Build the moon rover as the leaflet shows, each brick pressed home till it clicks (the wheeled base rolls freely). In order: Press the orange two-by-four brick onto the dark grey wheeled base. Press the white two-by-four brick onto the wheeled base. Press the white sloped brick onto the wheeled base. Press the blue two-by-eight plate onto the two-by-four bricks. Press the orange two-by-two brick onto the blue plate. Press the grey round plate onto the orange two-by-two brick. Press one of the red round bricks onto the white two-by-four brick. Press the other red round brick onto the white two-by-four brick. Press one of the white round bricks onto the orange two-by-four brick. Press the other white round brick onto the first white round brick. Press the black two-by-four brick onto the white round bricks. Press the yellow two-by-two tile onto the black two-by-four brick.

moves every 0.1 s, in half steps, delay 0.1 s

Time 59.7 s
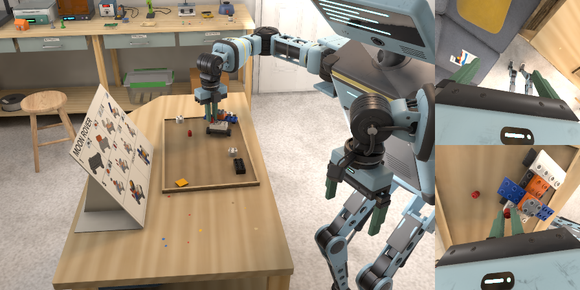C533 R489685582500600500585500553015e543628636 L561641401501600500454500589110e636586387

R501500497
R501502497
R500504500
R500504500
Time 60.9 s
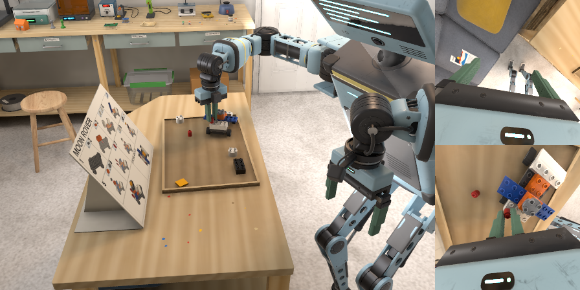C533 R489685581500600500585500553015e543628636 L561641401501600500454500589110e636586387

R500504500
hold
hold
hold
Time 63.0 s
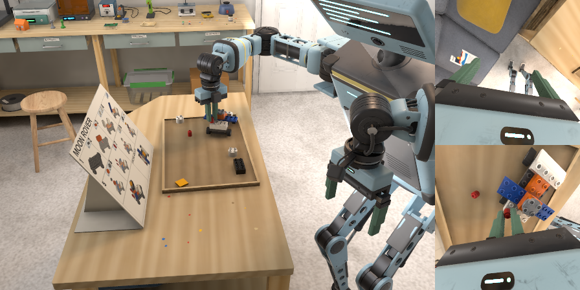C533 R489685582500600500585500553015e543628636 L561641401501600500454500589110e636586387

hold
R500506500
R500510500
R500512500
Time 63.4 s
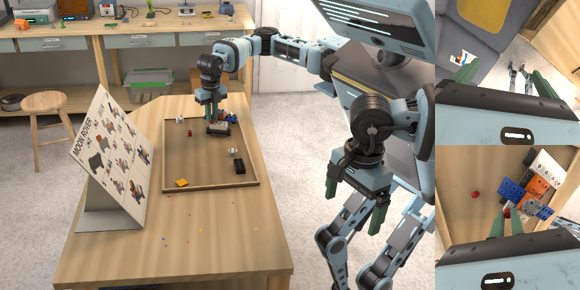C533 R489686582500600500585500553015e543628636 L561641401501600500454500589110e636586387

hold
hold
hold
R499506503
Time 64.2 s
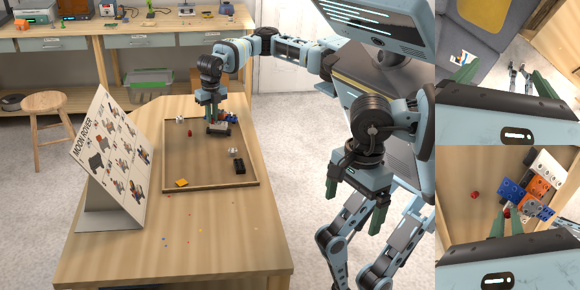C533 R489686582500600500585500553015e543628636 L561641401501600500454500589110e636586387

R500500500
hold
hold
hold
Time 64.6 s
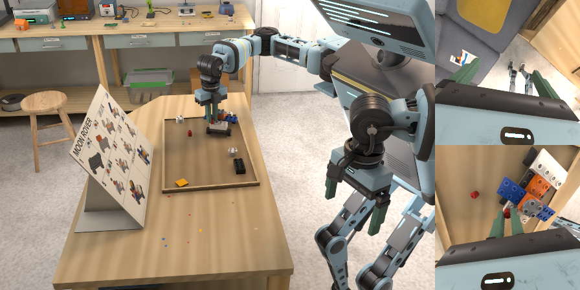C533 R489686582500600500585500553015e543628636 L561641401501600500454500589110e636586387

R498500501500500500510
R498500501500500500508
hold
hold
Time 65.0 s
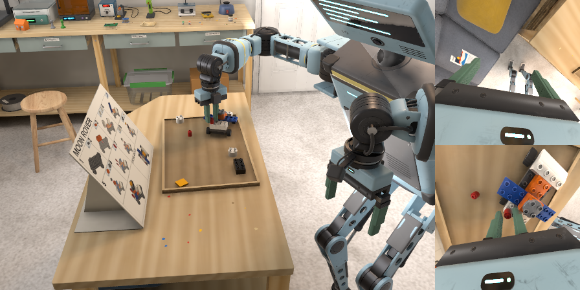C533 R489686582500600500585500553023e543628636 L561641401501600500454500589110e636586387

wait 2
R500478500
R489458501500502500500
R448462498500506500500
R409484495500510500503
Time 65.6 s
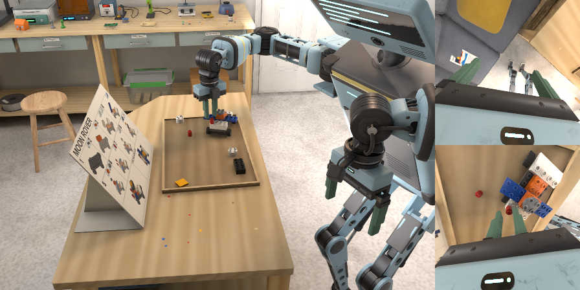C533 R487681582500600500586500552023e542628636 L561641401501600500454500589110e636586387

R406524494500510500500
R425560496500508500500
R458564500
R485550501501502502500
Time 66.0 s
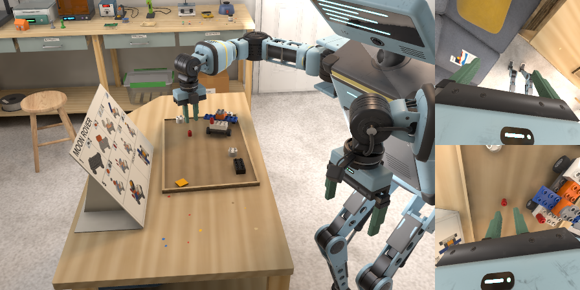C533 R469687581501600500589499546026e532630626 L560642401501600500454500589110e636586387

R496528500
hold
R500502500
hold
hold
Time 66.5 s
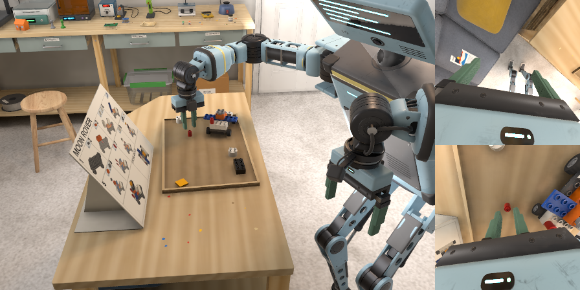C533 R468692581500600500589500545026e531631625 L561641401501600500454500589110e636586387

R500500500
R500504500
R498514501
R499526503
R499534503
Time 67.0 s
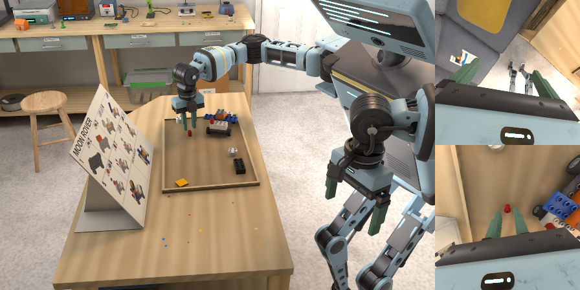C533 R468694581500600500589500545026e531632625 L561641401501600500454500589110e636586387

R500530500
R499518498
R500508500
hold
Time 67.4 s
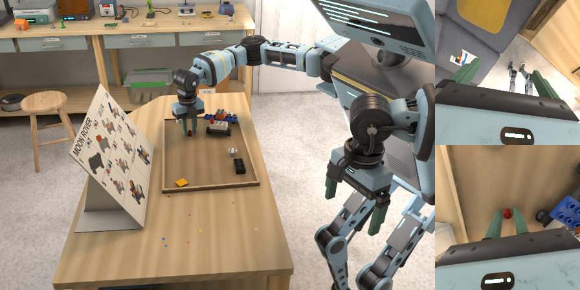C533 R468700581500600500589500546026e530633624 L561641401501600500454500589110e636586387

hold
R500500500498500501475
hold
R500500500500500500500
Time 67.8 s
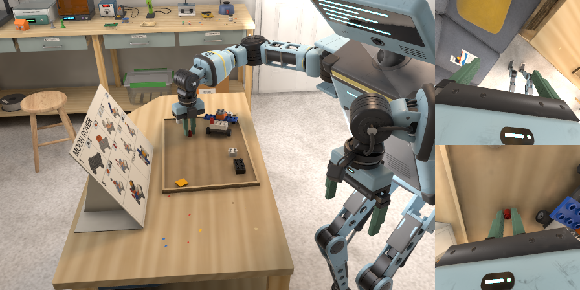C533 R468700581500600500589500545015e531633624 L561641401501600500454500589110e636586387

hold
hold
hold
R500478500
R504452500
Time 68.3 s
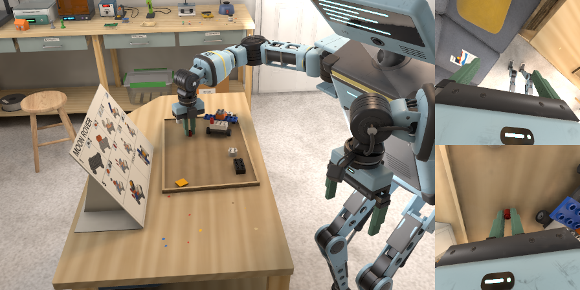C533 R468699581500600500589500546015e531633624 L561641401501600500454500589110e636586387

R517424499500506500500e511474515
R534410497500514500500
R564420498502524499500
R591446496501534497500
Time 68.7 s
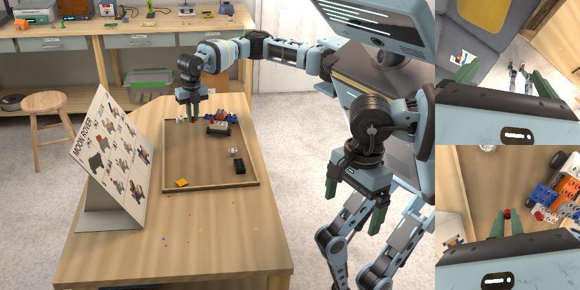C533 R473683581499600500592501539015e533629628 L561641401501600500454500589110e636586387

R606476494499542498500
R607498493499542498500
R588518493501534497500
R560528496501524497500
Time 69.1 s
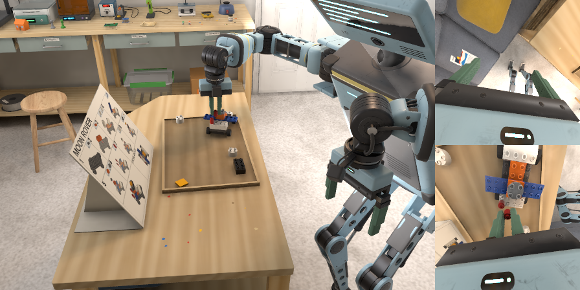C533 R495678579499600500599501511015e544628637 L561641401501600500454500589110e636586387

R530532497499512498500
R509528500
R500518500
hold
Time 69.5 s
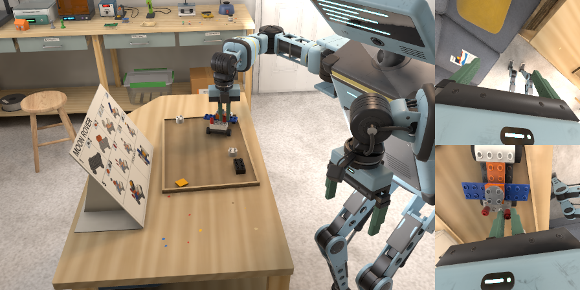C533 R501684579500600500600500503015e548628640 L561641401501600500454500589110e636586387

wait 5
R502502499
R502506499
R500506500
R498506501
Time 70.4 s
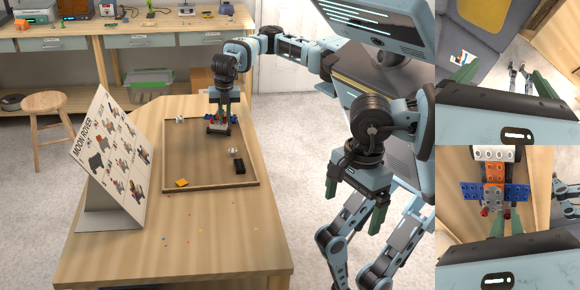C533 R501685579500600500600500503015e548628640 L561641401501600500454500589110e636586387

hold
R500504500
hold
hold
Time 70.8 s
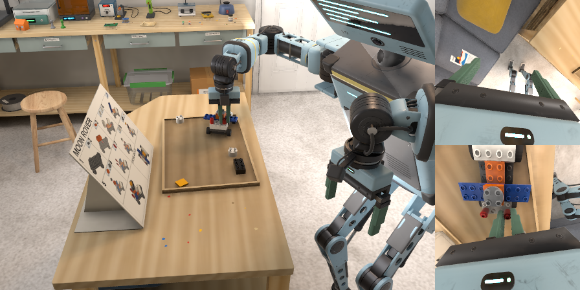C533 R501686579500600500600500503015e548628640 L561641401501600500454500589110e636586387

hold
R500506500
R500510500
R500510500
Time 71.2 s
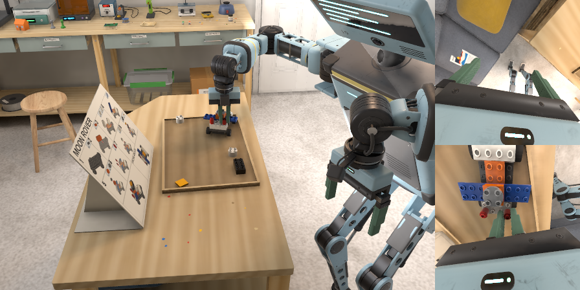C533 R501686579500600500600500503015e548628640 L561641401501600500454500589110e636586387

R500508500
hold
hold
R501506502
